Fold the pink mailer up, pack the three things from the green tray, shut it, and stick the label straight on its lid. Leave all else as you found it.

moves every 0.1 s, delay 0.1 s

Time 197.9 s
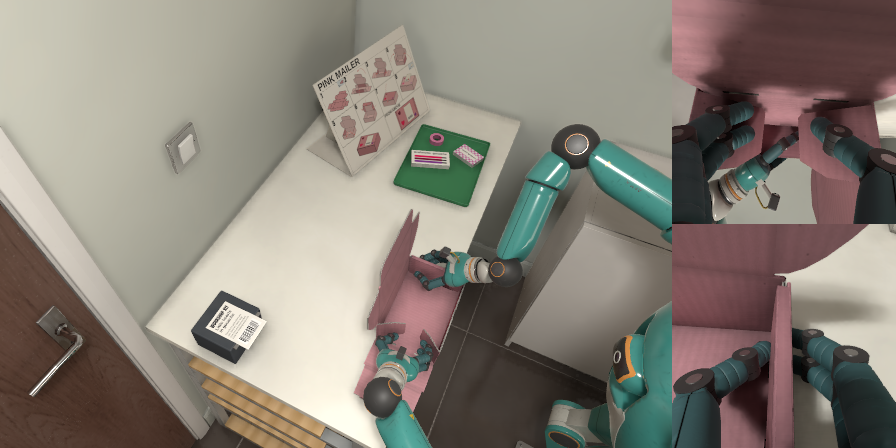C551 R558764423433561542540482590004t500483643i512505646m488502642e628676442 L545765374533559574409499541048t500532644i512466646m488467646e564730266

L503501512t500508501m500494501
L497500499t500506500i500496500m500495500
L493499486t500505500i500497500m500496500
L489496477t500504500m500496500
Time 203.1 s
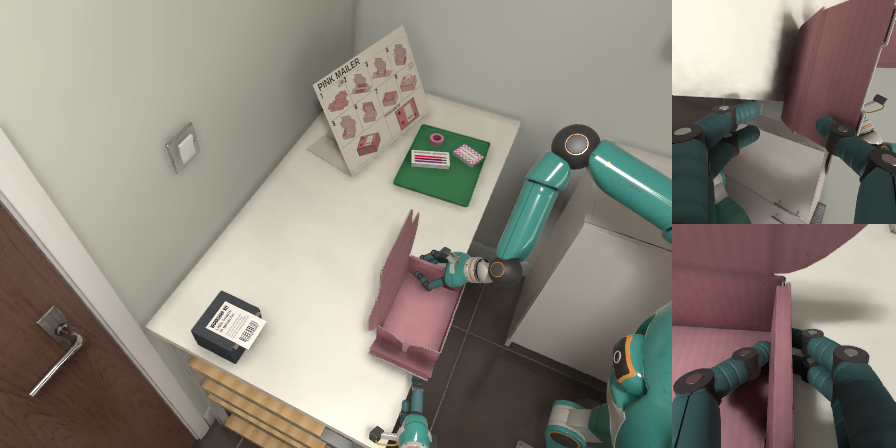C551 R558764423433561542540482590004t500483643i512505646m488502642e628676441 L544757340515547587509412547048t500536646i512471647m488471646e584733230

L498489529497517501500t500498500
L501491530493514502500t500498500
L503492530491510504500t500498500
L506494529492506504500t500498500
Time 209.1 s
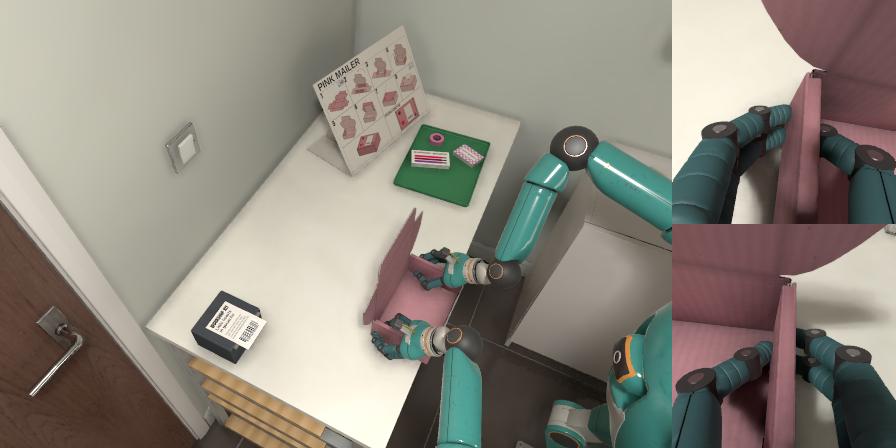C551 R557764423434561544542481589004t500484643i512507646m488503642e627676441 L530765376438568539542487590004t500519643i512500644m488496645e558718279

R501506501492502502500 L499499501495502503500
R500503500489503501500e507498506 L500500501494503503500
R500500500489503501500t500522489i500477488m500490495 L500499500494503503500
R499497499491502501500 L500498499495502503500
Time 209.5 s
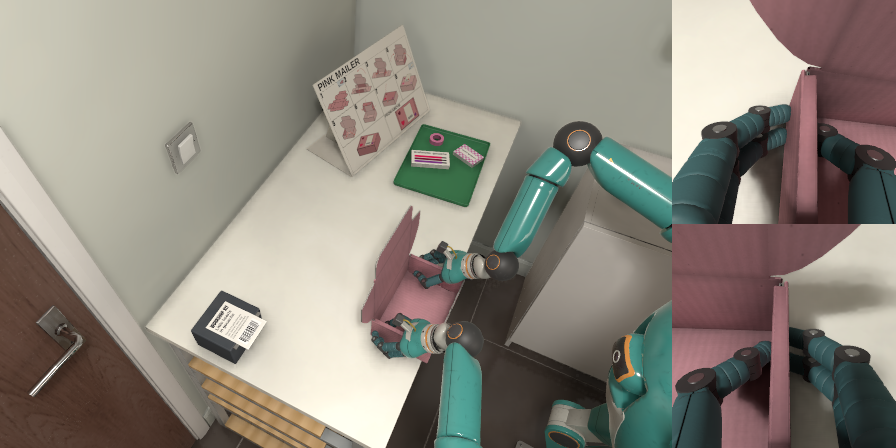C551 R557765423436567538546494589004t500484643i512505646m488504643e630676443 L530765377437569536546496589004t500519644i512499644m488498645e557716281

R499498499494501500500 L500500499
R497498498 L499499498t500484493i500512494m500514493
R495499497500499500500i500480490m500488494 L497500496499500500500t500487495i500510495m500511494
R493499495500498500500 L496500495499499500500
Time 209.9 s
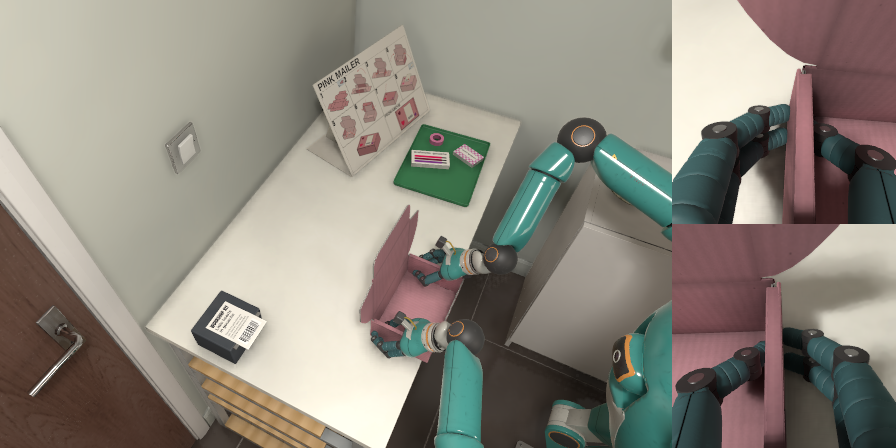C551 R557764423437570534548500588004t500484643i512504646m488504643e632674445 L530764376436569534547500588004t500519644i512499645m488498645e557715282

R492500495500497500500 L495501494500498500500
R492501495 L496501494t500485494i500512494m500512494
R494501495 L497501495500499500500t500486494i500511494
R496500496500499500500 L497500496500499500500t500485494i500512494
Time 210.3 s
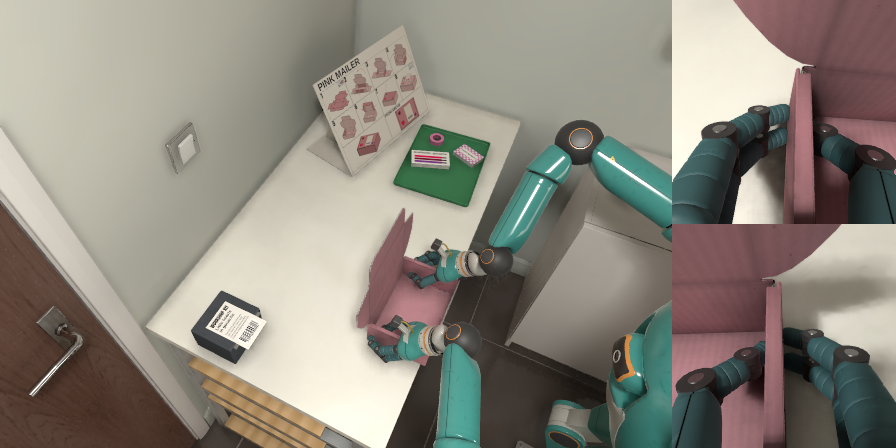C551 R554764421436569533545500589004t500484643i512505646m488504643e630675443 L528764373435569533545500589004t500519644i512499645m488498645e557714280

R498500498 Lt500482492i500514492m500514492
Lt500483493i500513493m500514493
Lt500486494i500511494m500511494
hold
Rm500488492
B505496500
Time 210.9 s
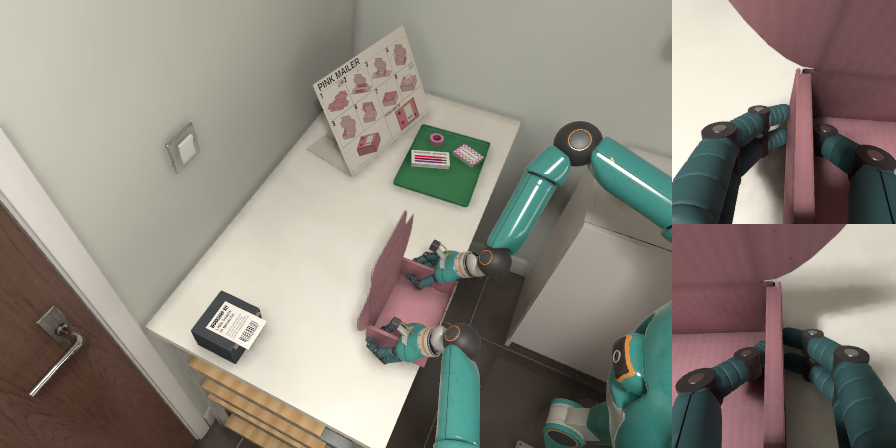C551 R553764420436569533545500589004t500484643i512505646m488504643e630675443 L527764372435569532544500590004t500519644i512499645m488498645e557714280

B514490500
B525482500
Lt500483493i500513493m500513493 B533475500
Lt500484494i500512494m500512494 B540471501
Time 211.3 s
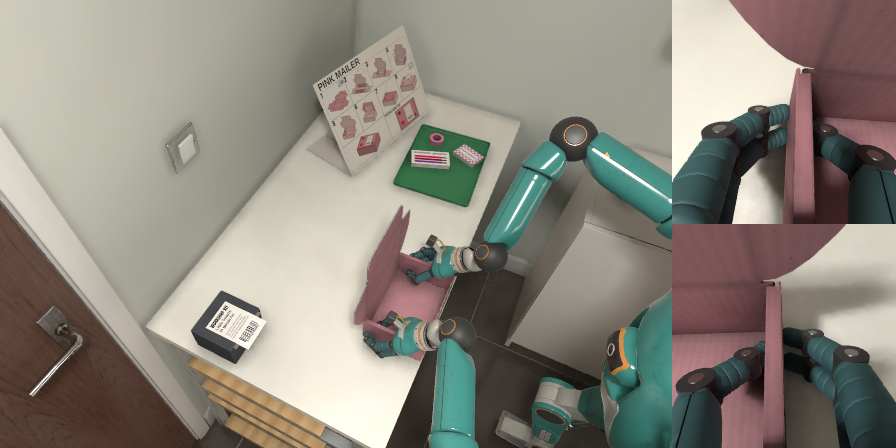C551 R550763425435569533545500589004t500484643i512505646m488504642e627675449 L525764378435569532544500590004t500519644i512499645m488498645e554714285

Lt500486494i500511494m500511494 B544468501
B546466501
R499501500 B545467500
B542470500
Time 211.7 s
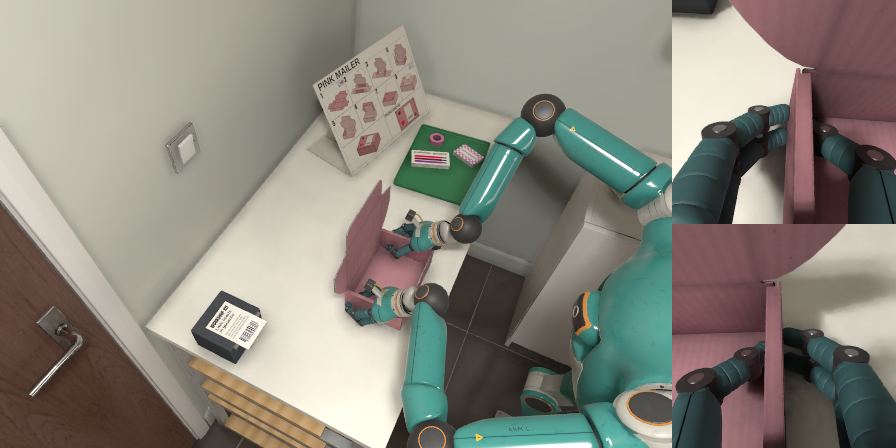C551 R539764446435569532545500590004t500484643i512505646m488504642e616675469 L514764398435569532544500590004t500519644i512499645m488498645e543714305

B536474500
B528479500
Ri500481491m500488493 B519485500
B510493500
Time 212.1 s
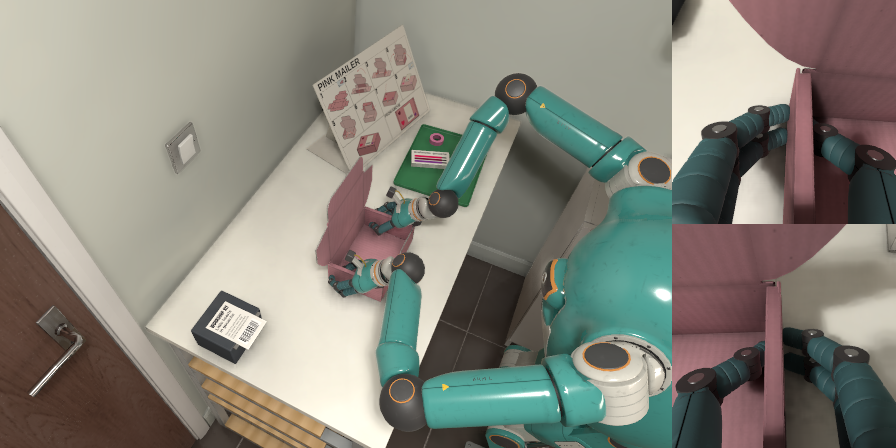C551 R529764464436569532545500590004t500484643i512505646m488504642e607675486 L504764416435569531544500590004t500519644i512499645m488498645e534714323

hold
R501498497500499500500
hold
Lt500485494m500511495
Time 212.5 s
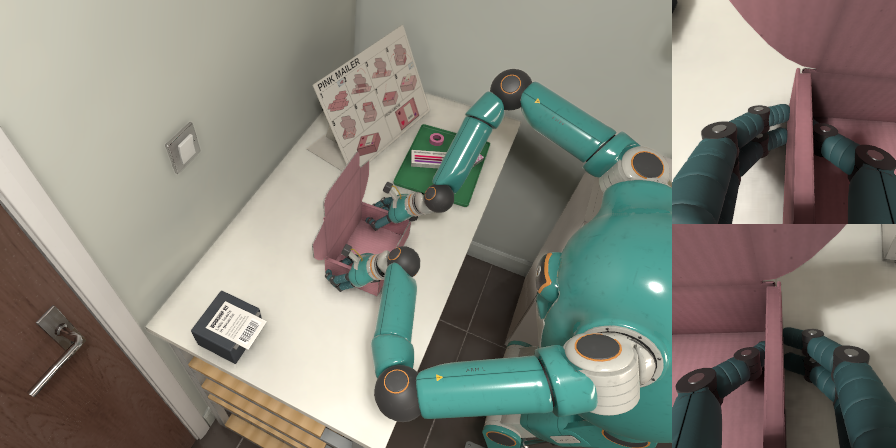C551 R528764466435569532544500590004t500484643i512505646m488505642e605675489 L503764418435569532544500590004t500519644i512499645m488498645e533714325

hold
Lt500486494
hold
hold
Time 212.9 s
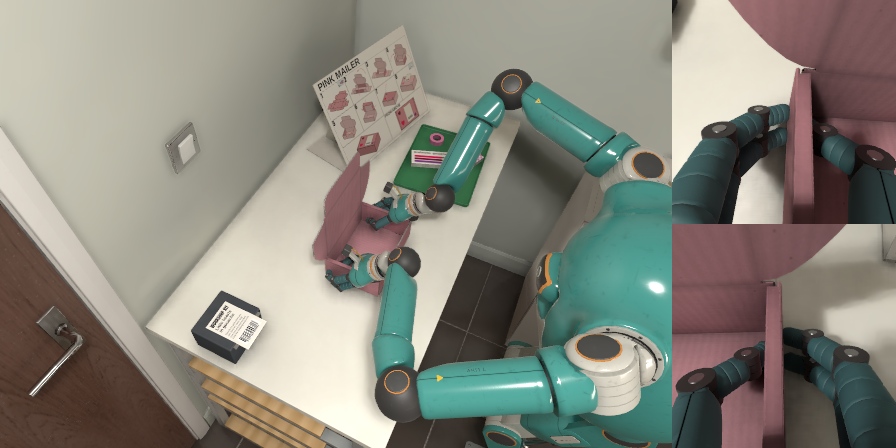C551 R528764466435569532544500590004t500484643i512505646m488505642e606675489 L503764418435569532544500590004t500519644i512498645m488498645e533714325

R500500500502500499500 L500500500498500501500
R500500500504500497500t500518491i500484493m500491495 L500501501495500502500t500489496i500509496m500508496
R500500499507500496500t500515493i500487495m500493497 L500502501492500503500t500491497i500507497m500506498
R499500500509500495500t500513495i500489496m500495498 L501502501491500504500m500506497
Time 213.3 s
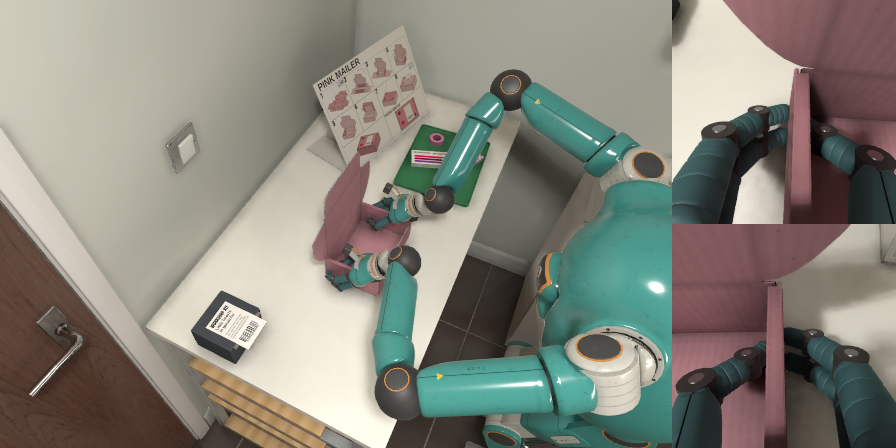C551 R528764466437569534544497590004t500484643i512505646m488504642e604675488 L503764418434569529544504590004t500519644i512498645m488498645e532714327

R499501500510500495500t500511495i500489496m500496498 L501501501491500505500i500509495
R500501500509500496500t500510496i500490496 L500502501492501505500t500488496i500512495m500509497
R501503499507500499500t500510496m500497498 L500503500495501505500
R500503500505499502500t500509496i500490496m500498499 L501504499499501506500t500490497m500507498
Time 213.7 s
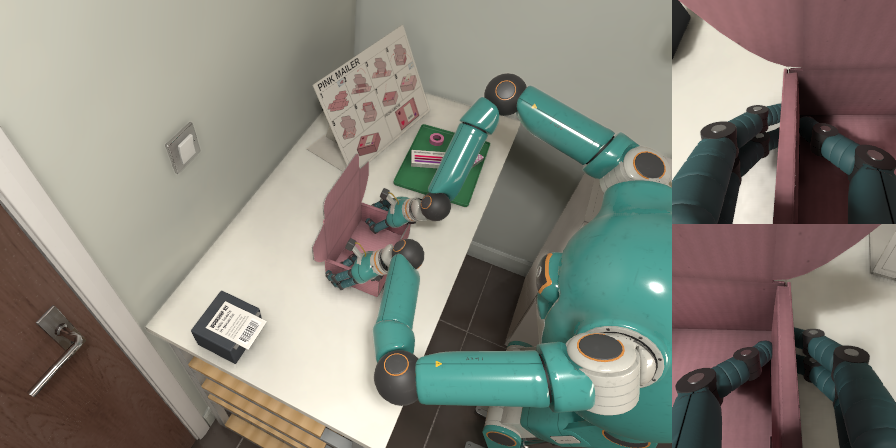C551 R528764466440568542544484588005t500483644i512506647m488505643e600674482 L503765418430569522543516589005t500520644i512497646m488498645e533713333

R500504500504499504500 L501505500501501506500i500512494m500506497
R501504500503498505500t500509496m500499499 L500504500502501506500m500505497
R501506500503498505500t500508497i500490496 L500504500503502506500e499496500
R501508500503498506500 L500507500503502506500e496487503
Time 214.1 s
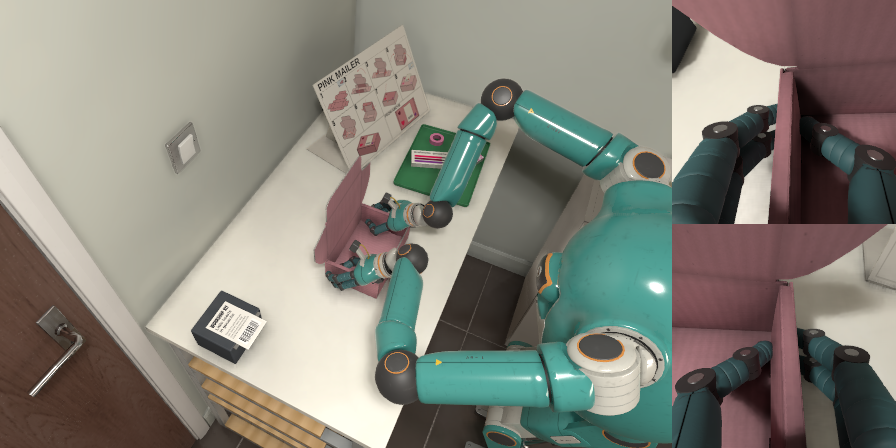C551 R528765466437562546544479588005t500483643i512507647m488505643e598676481 L503766418425562522543521588005t500520644i512497647m488500645e533715333

R501510500503498506500 L500509500503502506500e496484506
R501512500503498505500t500506497i500487494m500500501 L500510500503502506500t500491497m500505498e497487506
Li500511495m500507497e499495504
Rt500506498
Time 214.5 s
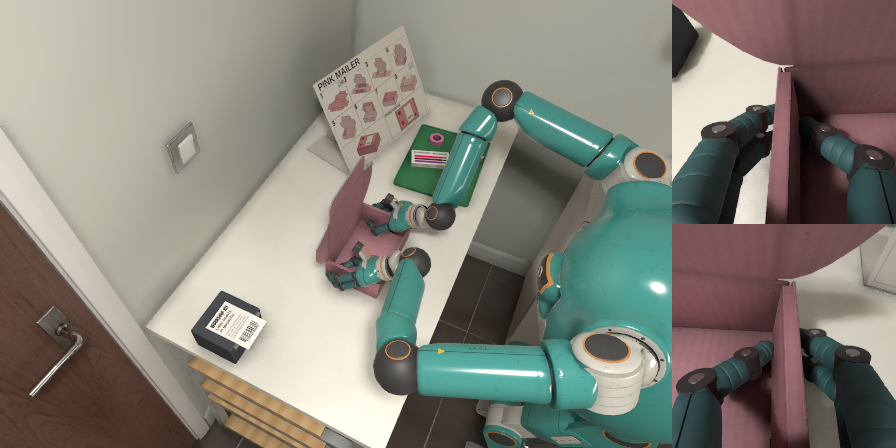C551 R528764465435559547544480587006t500484643i512508648m488506643e598677481 L503766418423559524543520588005t500519644i512496647m488499645e531706335

R501511501503498505500m500499499 L499510500i500511495
hold
Rt500504498i500490496 Lt500493497i500508496m500505497
R500510501503498505500t500501499i500496499m500500501 L499508500502501506500t500498499i500503499m500502499
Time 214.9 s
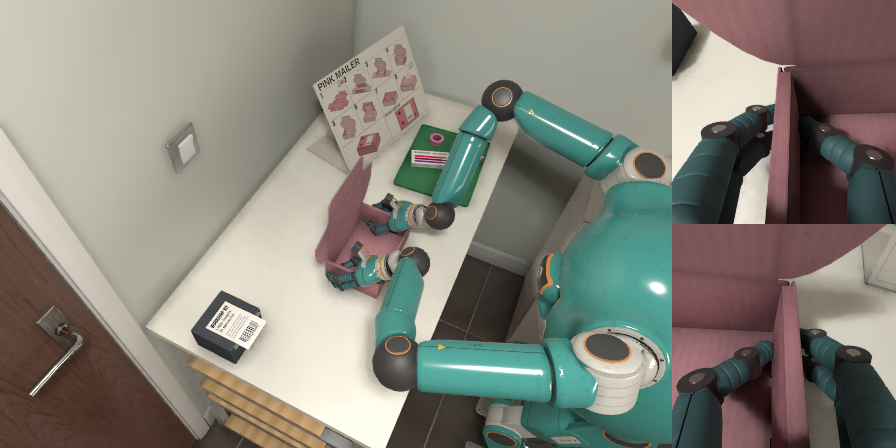C551 R528764465435560546544480588006t500484644i512508647m488506643e598677481 L503766418424561524543520588005t500519644i512496647m488499645e531705336

R499509502503498504500t500499500i500501500m500501501 L498508501501501505500t500501500i500499500m500499500
R497507503502499502500t500498500i500502500m500502501 L497506502501501504500t500502500i500498500m500498500
R496505504502500501500t500497500i500503500m500503500e496502495 L497504503501501502500t500503500i500497500m500497500
R494503504501500501500t500495500i500504500m500505500 L496503504500500501500t500505500i500496500m500496500
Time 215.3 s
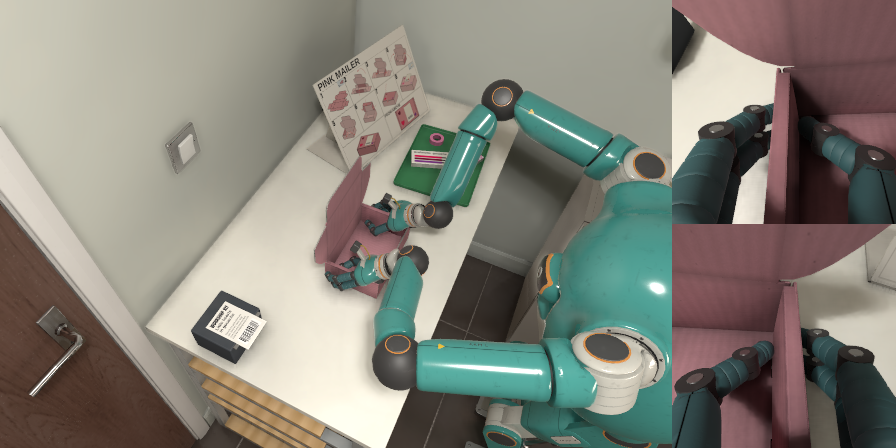C551 R528765466437563545543480588009t500483644i512510648m488508644e598677481 L503766419425562523544520587009t500521644i512493647m488497646e531705336

R493502504500500499500t500493501i500513499m500510501 L496501504499499501500t500507500i500484499m500482500
R493500504499501498500t500495501i500511499m500510502 L497500504499499499500t500504501m500483501
R494499502499501498500t500499501i500508499m500509502 L497499504499499498500t500500501i500489499
R496499501t500501501 Lt500497501i500496500m500494501
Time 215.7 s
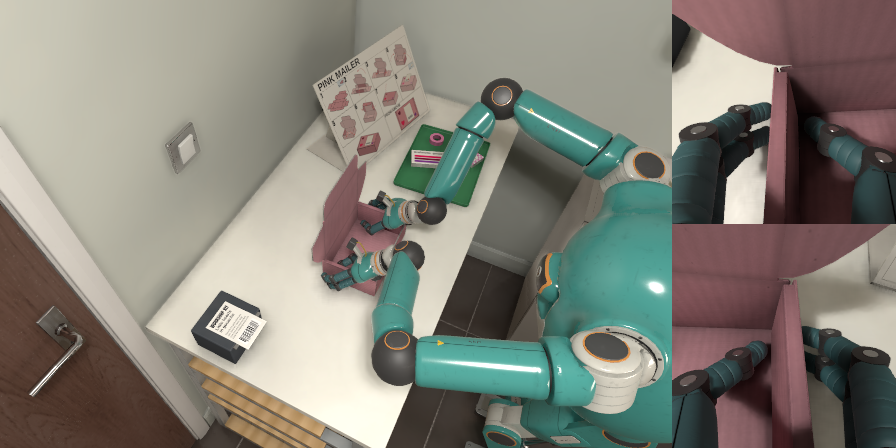C551 R525765467440566545543479588025t500476644i512520647m488517645e598675480 L502766420427565521544521587028t500527645i512481646m488482646e531704337

R498500501501500501500m500503501 L499501502501500502500t500496500
R499503501502500503500 L499504500502500504500t500497500
R500505500502499505500 L500505500502501505500
R500505500502498506500m500501500 L500505499503502505500
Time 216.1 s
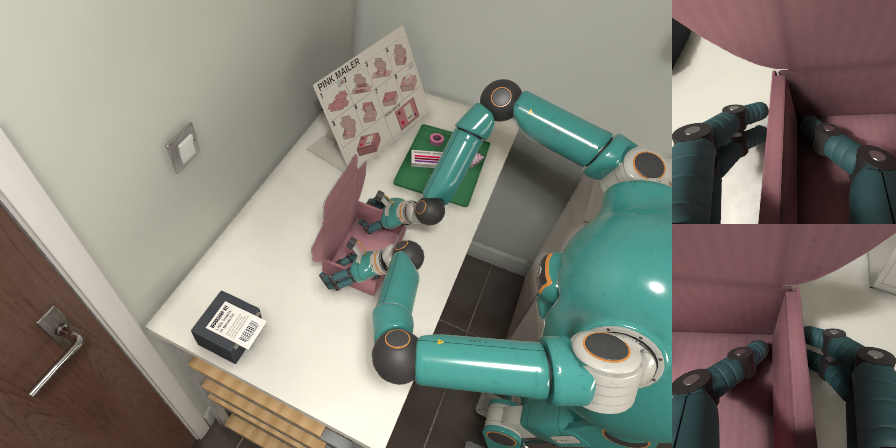C551 R524765467438564546544479587026t500478645i512522647m488520647e597676480 L501766421425562522543521588027t500523645i512479647m488479647e531705338

R501505500503499505500 L500507499503501505500
R502508500503499505500 L500510498503501506500e501505500
R502509501503499505500 L500512497502502506500e500503501
R502510501502499504500 L500513497502501505500e500503501
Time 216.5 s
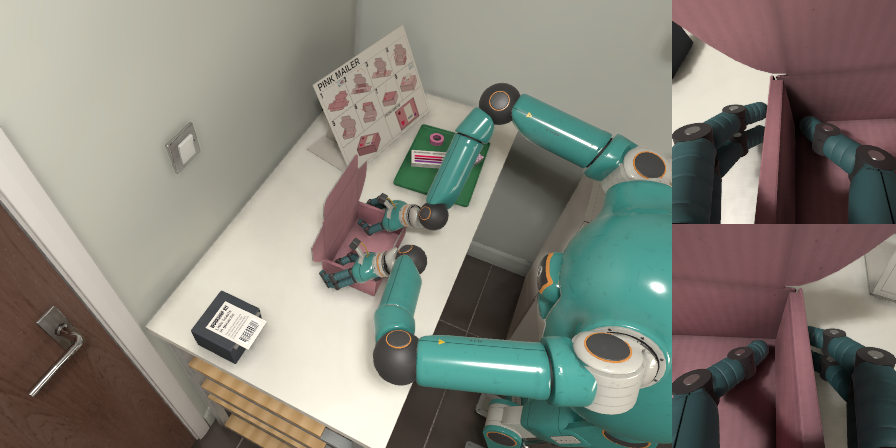C551 R524765467433558547544479588027t500478645i512522647m488521647e597678480 L501766422422557526544520588027t500522645i512479647m488479647e531705338

Le500505501
L499513496
hold
R501508503502499504500
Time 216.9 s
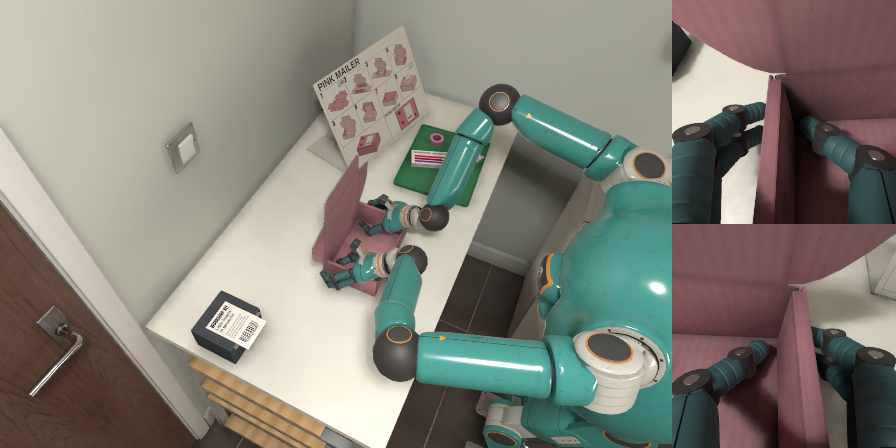C551 R524765466433558547543479588027t500478645i512522647m488521647e597679480 L502766422423558526544520588027t500522645i512479647m488479647e531703339

hold
hold
R501505503498499502500t500495500i500504500m500505500 L498509496502500502500t500504500i500496500m500495500
R501501504494500500500t500487500i500513500m500513500 L498505497503499498500t500506500i500493500m500493500
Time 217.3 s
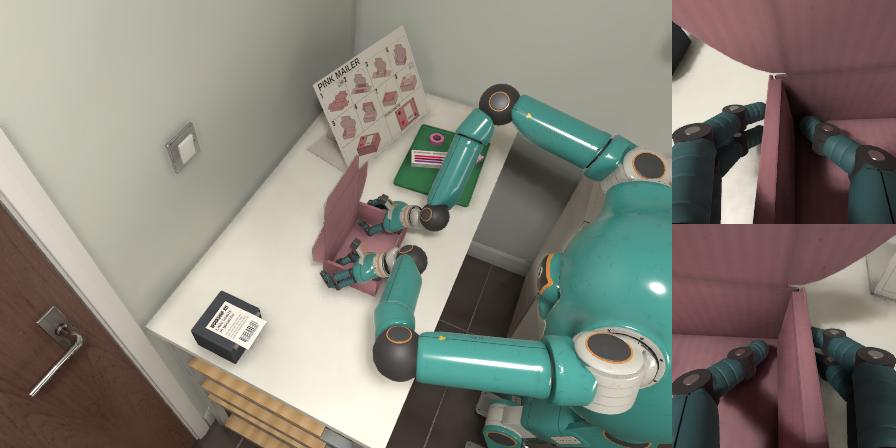C551 R524765466433558546543480588027t500478645i512522647m488521647e597679480 L502766422423558526544520588027t500522645i512479647m488479647e531703339

R501493505491500498500t500479500i500521500m500521500 L498498497504498494500t500506500i500494500
R502485505488500497500t500478500i500522500m500522500 L498490497505498491500
R504480501486500497500 L500483497505498489500
R506478497487499496500e518477511 L504481498504499489500
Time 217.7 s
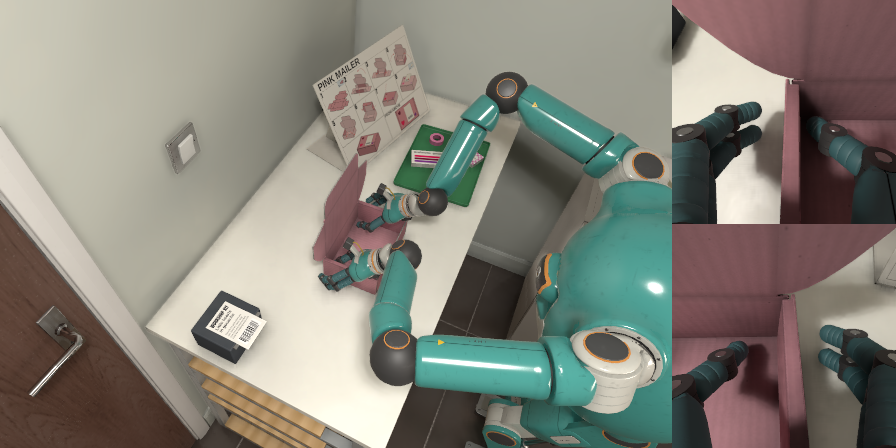C551 R525762468437568537544491590068t500457645i512542647m488542647e601674484 L501764421431568526543510590039t500528645i512473647m488472647e530700336

R509475495490499494500e516473506 L508479496503500489500
R513473495491500491500e516470503 L511477494501500489500
R519473497492501489500e518470503 L515475491498500489500
R523473503493500487500 L517471489496500490500
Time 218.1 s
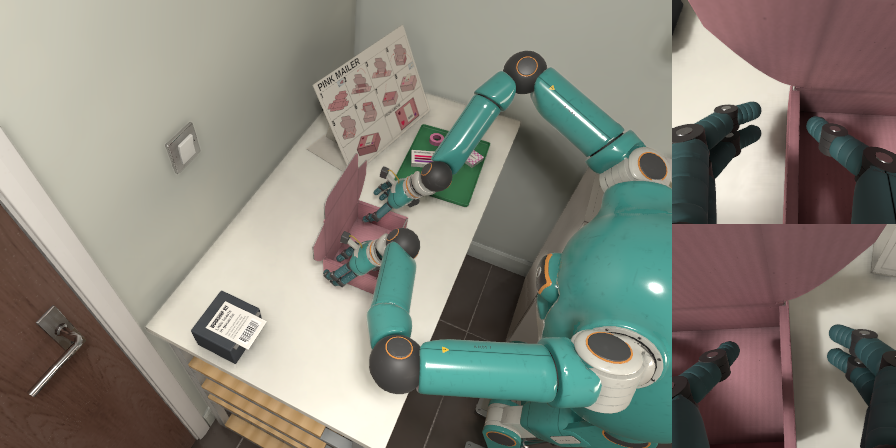C551 R530751465445579526543500590078t500452645i512547647m488547647e609663488 L505754419442577527543500590040t500529645i512472647m488472647e529694330

R530481515492500483500 L515475481495500490500
R536489526490500480500 L510481473495500490500
R536489532490499480500 L505479468496500491500
R535492536491497481500 L504481466496500492500
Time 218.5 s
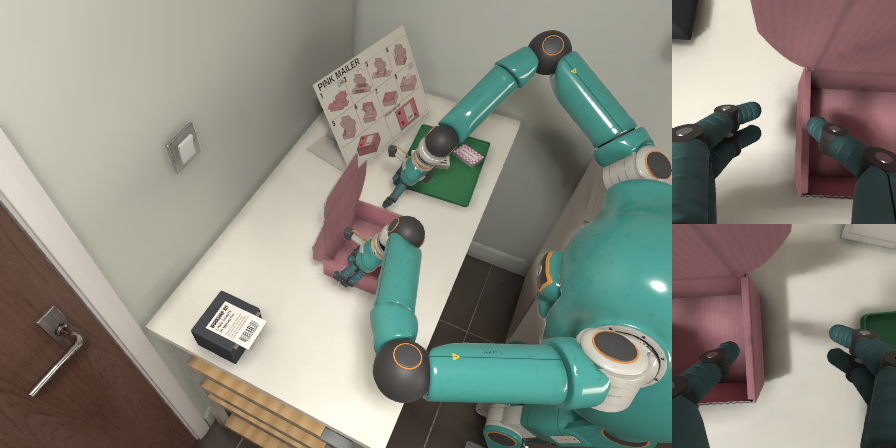C551 R544743473466593516543500590078t500452645i512547647m488547647e620653492 L511743409454586522543500590040t500529645i512472647m488472647e530684324

R532498541492494483500 L503485472496500493500
R529503546494492484500 L502490480497500495500
R526505550495491486500 L501496490
R526505551495490488500 L500500496499500499500
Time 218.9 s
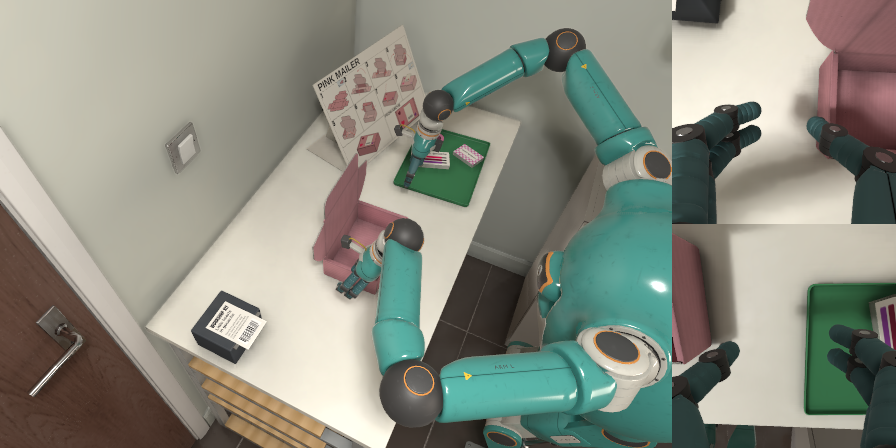C551 R556742489487599505536500593078t500452645i512547647m488547647e631657500 L513738399461590519543500590040t500529645i512472647m488472647e531679313

R527504550497489491500e513511509
R527504549499489495500e517507508
R527505549500489498500e518509509
R525504548500489500500e519508508 Le501494500
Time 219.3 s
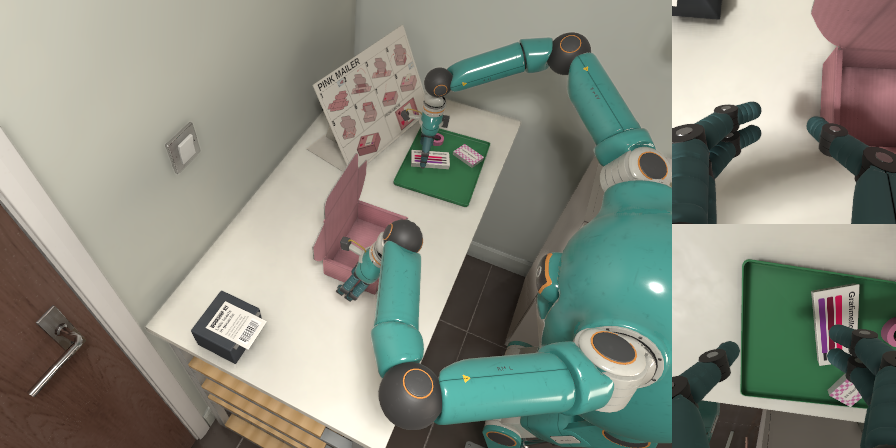C551 R568744513500600499520501598078t500452645i512547647m488547647e638662505 L513738398462591518543500590040t500529645i512472647m488472647e531680313

R520514537501492500500
R512519525501495500500
R506523512 L500502500
R502519504500499500500
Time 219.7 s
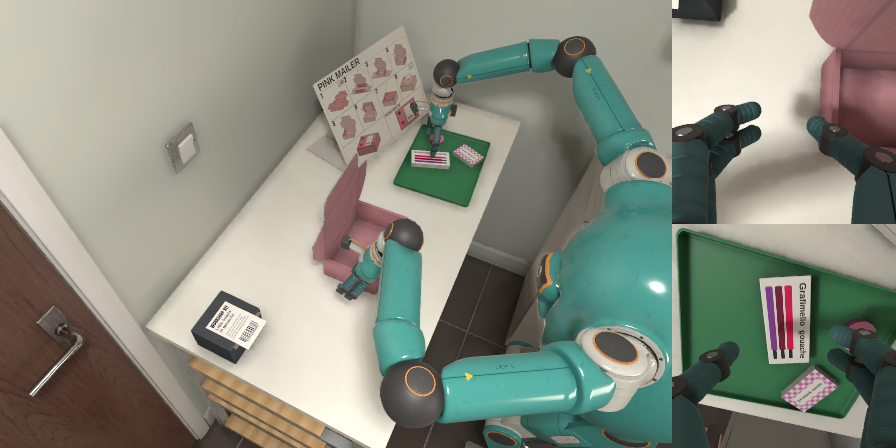C551 R575750527500600500510500599078t500452645i512547647m488547647e644666508 L513737398462591518543500590040t500529645i512472647m488472647e531678313

R500511500
R500504499
hold
hold
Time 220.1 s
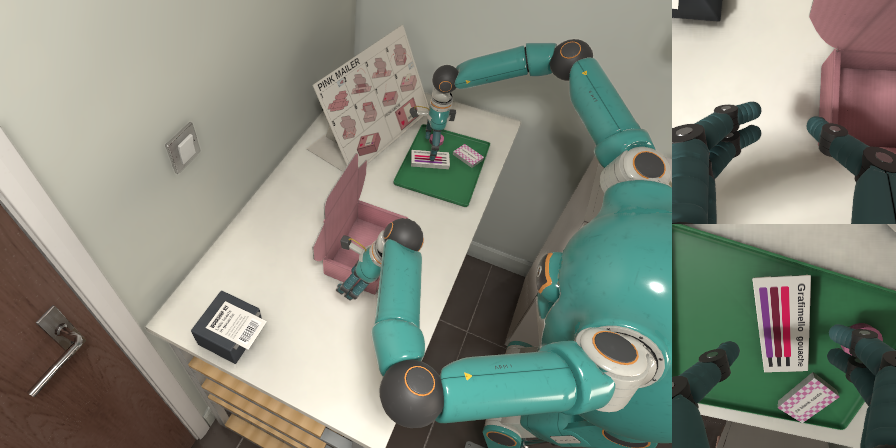C551 R575754527500600500509500600078t500452645i512547647m488547647e643668508 L513737398462591518543500590040t500529645i512472647m488472647e531678313

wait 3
L501501499
hold
L500500499
hold
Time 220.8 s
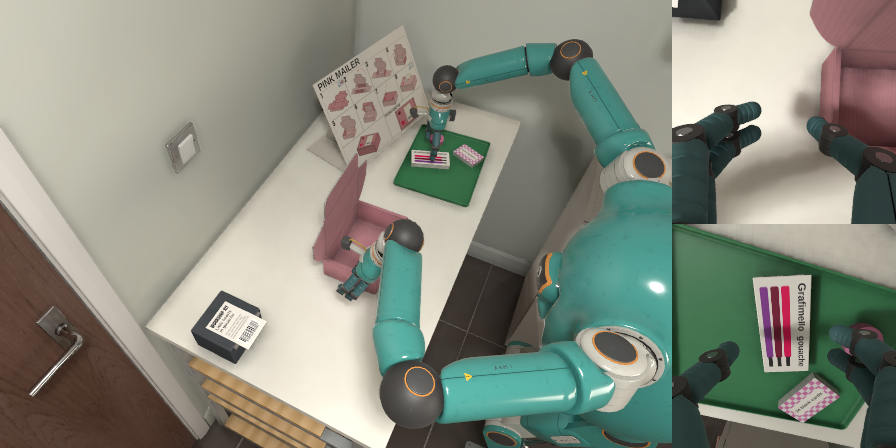C551 R576754527500600500509500600078t500452645i512547647m488547647e643668508 L513738398462591518543500590040t500529645i512472647m488472647e531678313

hold
R500506500i500501500m500501500
R501513501
R502519501500501500500
R502522501
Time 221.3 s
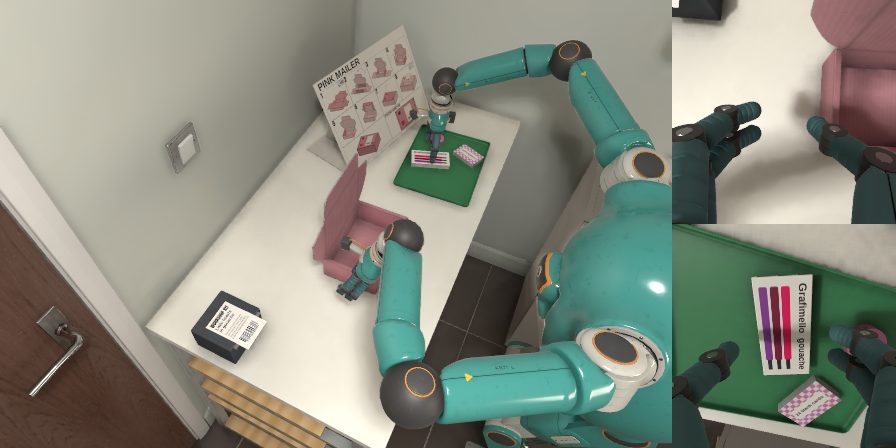C551 R576756527500600500510500600078t500452645i512547647m488547647e642669509 L513737398462591518543500590040t500529645i512472647m488472647e532678313

R502521500500501500500
R501517500
R500512500
R500509500
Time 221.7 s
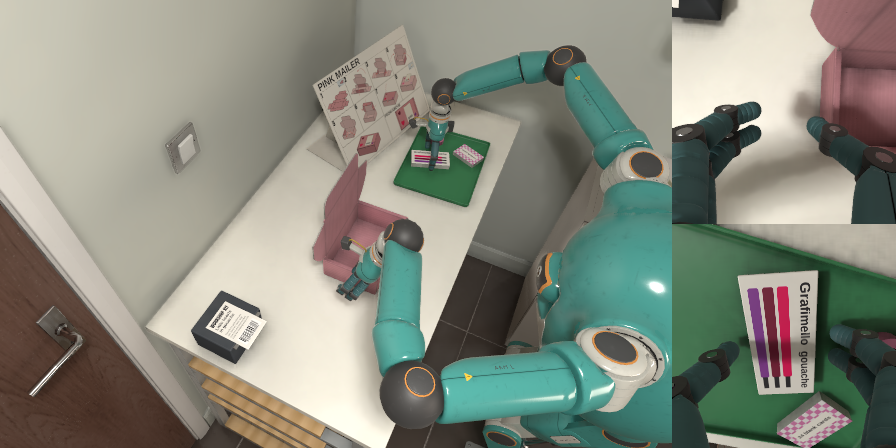C551 R576765528500600499511501599079t500452645i512547647m488547647e641673509 L513737398462591518543500590040t500529645i512472647m488472647e532678313

R500505500
hold
R500503500
hold
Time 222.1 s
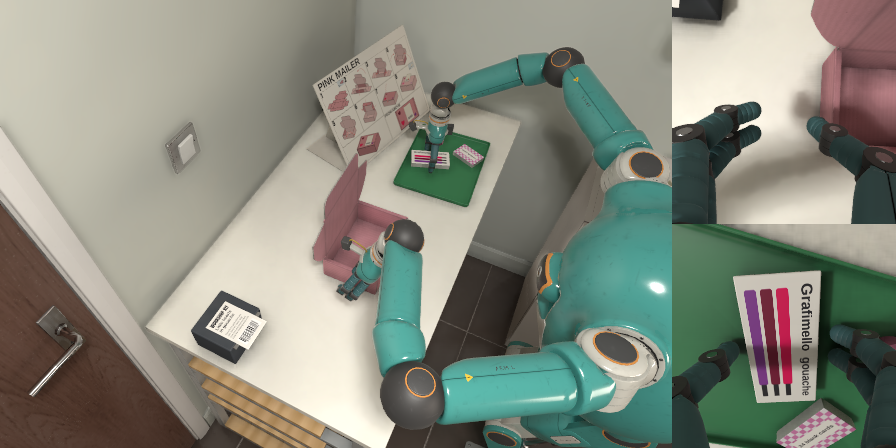C551 R576766528500600500511500599079t500452645i512547647m488547647e640674509 L513737398462591518543500590040t500529645i512472647m488472647e532678313

Rt500504500i500496500m500496500
R500502500t500512500i500488500m500488500
R500501500i500488500m500488500
R500500499t500511500i500488500m500488500
Rt500503500i500488500m500488500
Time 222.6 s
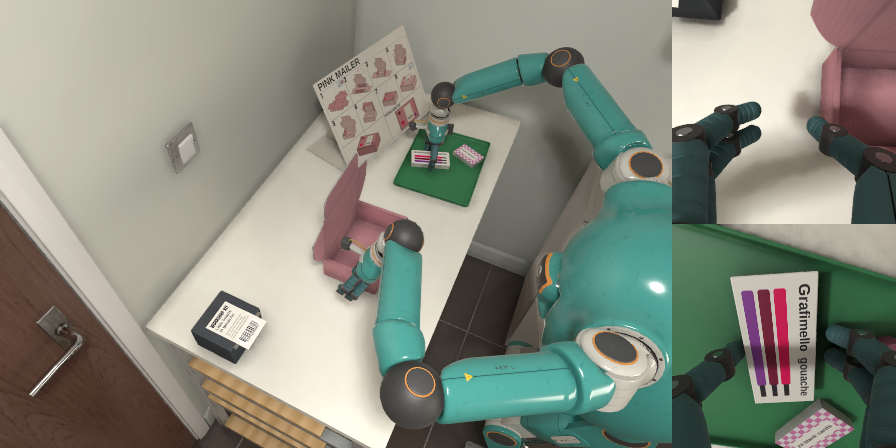C551 R576766528500600501511499599069t500458645i512544646m488544646e640674509 L513738398462591518543500590040t500529645i512472647m488472647e531678313

R500500499t500497500i500488500m500488500
R500500499t500502500i500499500m500499500
R500500499t500508499i500500499m500500499
Rt500513498i500500499m500500499
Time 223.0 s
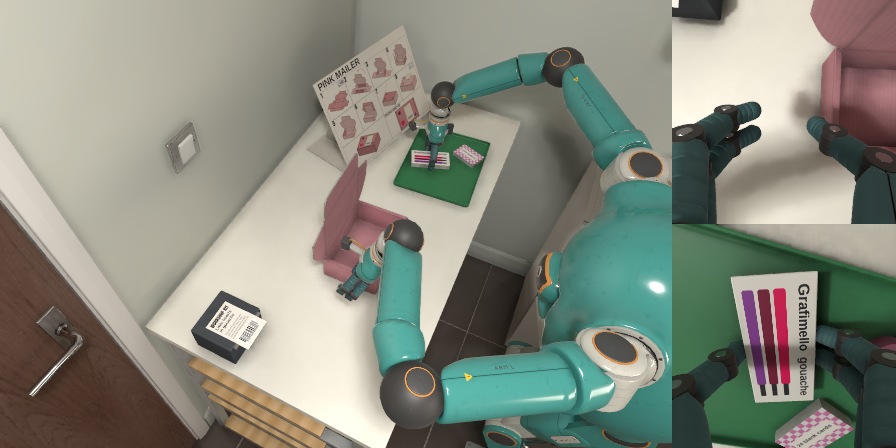C551 R576766528500600500511500599056t500460646i512533647m488533647e641674509 L513737398462591518543500590040t500529645i512472647m488472647e531678313

Rt500513498i500498499m500497499
R500498501i500494499m500493499
R500490500i500492499m500492499
R500481500e503489499
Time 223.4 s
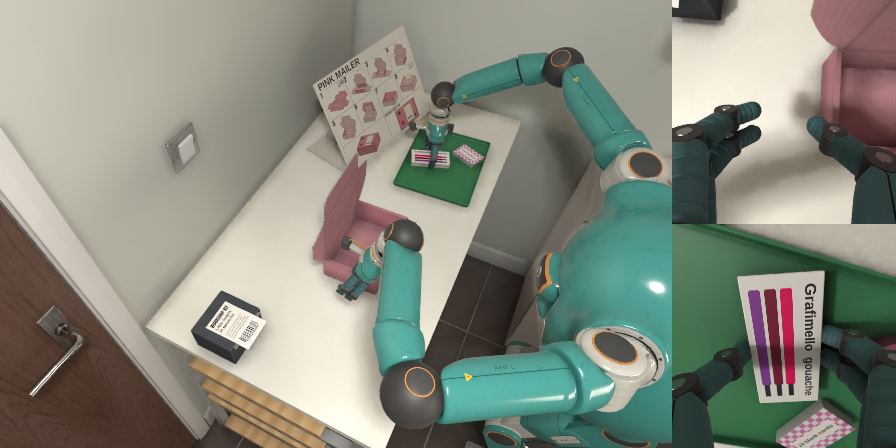C551 R576766528500600500511500599054t500466645i512537646m488537646e641674509 L513737398462591518543500590040t500529645i512472647m488472647e532678313

R500471500e505485498
R499465498500499500500
R493465490500492500500
R487472480500483499500
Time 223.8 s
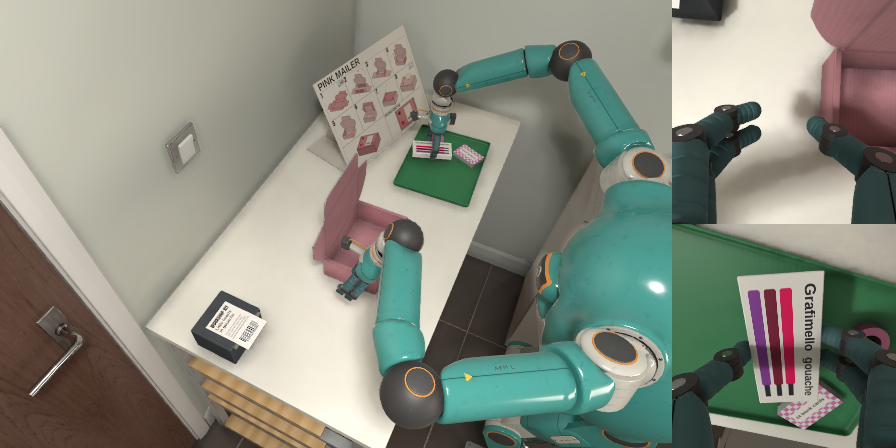C551 R576757528500600500511500599054t500466645i512536646m488536646e643668509 L513737398462591518543500590040t500529645i512472647m488472647e532678313

R479478468500472500500
R474485460500465500500
R472489456500462500500e478493491
R472492455500462500500e476494490
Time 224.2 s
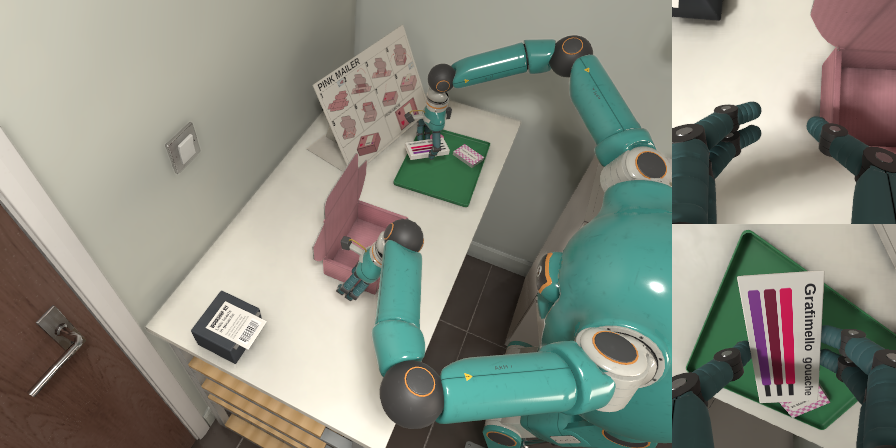C551 R569745515500600500473500596054t500466645i512536646m488536646e640665507 L513738398462591518543500590040t500529645i512472647m488472647e532678313

R472495455500462500500e473497489
R472497456500462500500e472499488
R472499456499465500500e469501486
R472499455499471500500
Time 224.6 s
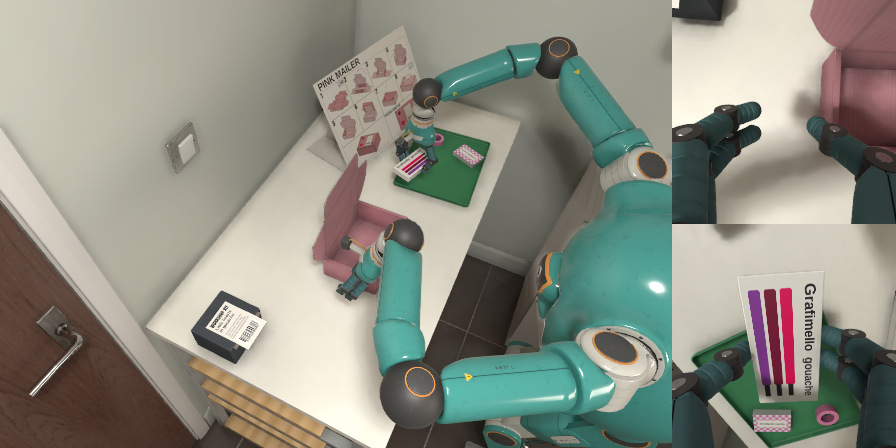C551 R557743495500600500426500567054t500466645i512536646m488536646e629663502 L513737398462591518543500590040t500529645i512472647m488472647e531678313

R473500454500483500500
R474501453500493501500
R474503453
R474503453e467501473
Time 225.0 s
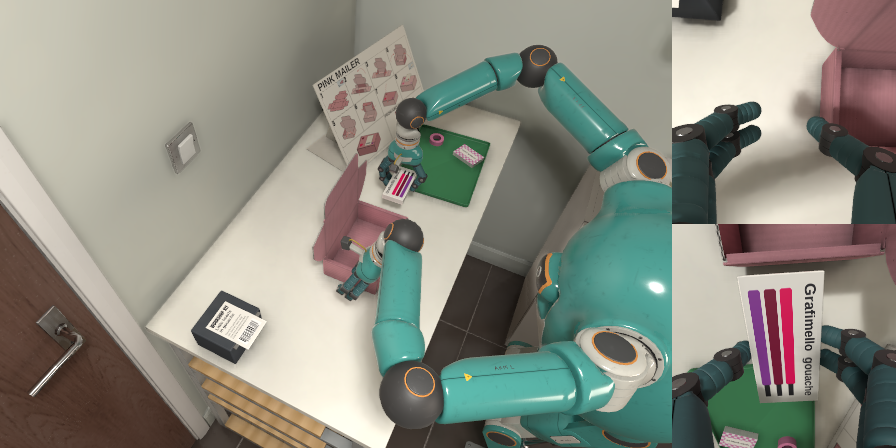C551 R546743475500600500410500543054t500466645i512536646m488536646e615664494 L513737398462591518543500590040t500529645i512472647m488472647e531678313

R474502452
R474501452
R475504453
R475502455
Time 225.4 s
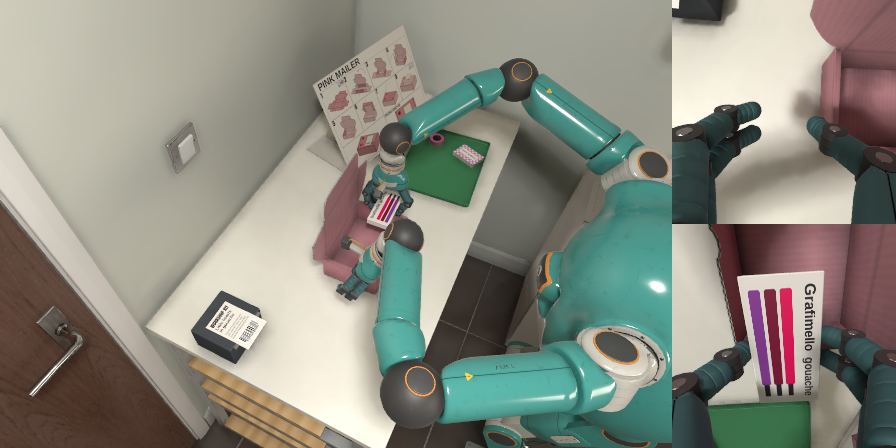C551 R535744455500600500410500543054t500466645i512536646m488536646e602665481 L513738398462591518543500590040t500529645i512472647m488472647e532678313

R479501462
R485501471
R492501485
Re497497494
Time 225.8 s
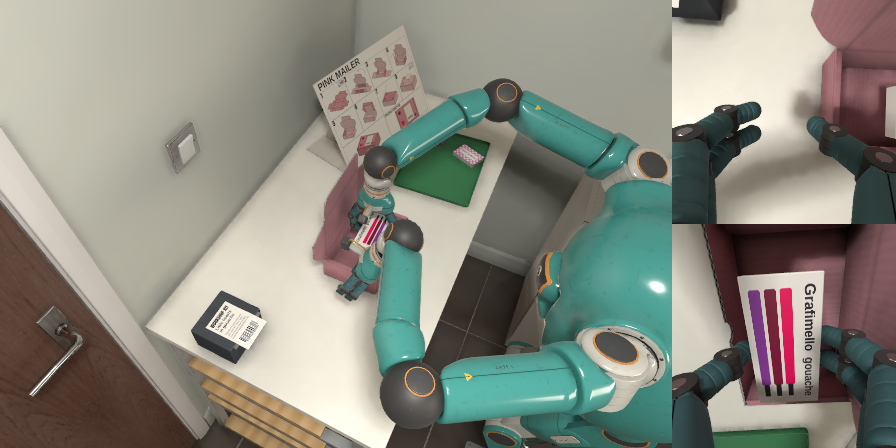C551 R526745438500600500410500543054t500466645i512536646m488536646e593669469 L513738398462591518543500590040t500529645i512472647m488472647e532678313

hold
hold
R498502502
R497507503
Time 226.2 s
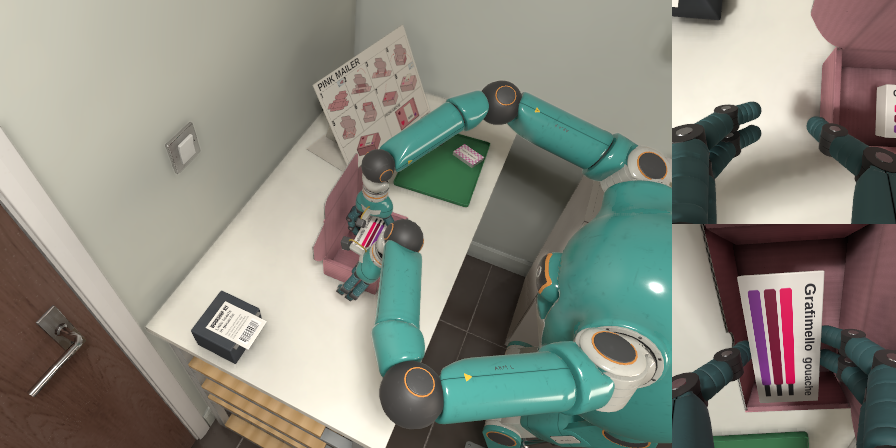C551 R526745437500600500410500543054t500466645i512536646m488536646e592668467 L513737398462591518543500590040t500529645i512472647m488472647e531678313

R496513505500499500500
R495516505
R497520504
R499522502
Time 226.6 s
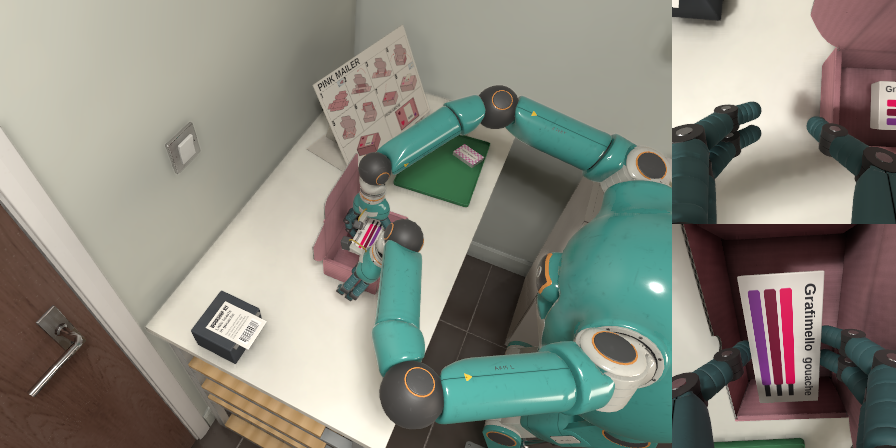C551 R524750439500600500409500542054t500466645i512536646m488536646e591672467 L513737398462591518543500590040t500529645i512472647m488472647e531678313

R500523501
R500523500
R500521500
R500519500
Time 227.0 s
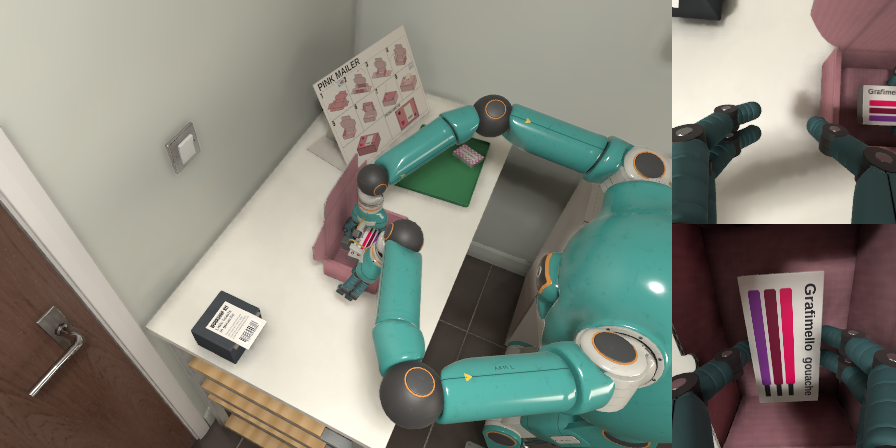C551 R524759439500600500409500542054t500466645i512536646m488536646e589677467 L513737398462591518543500590040t500529645i512472647m488472647e531678313

R500514500
R500510499
R500506500
R500505500
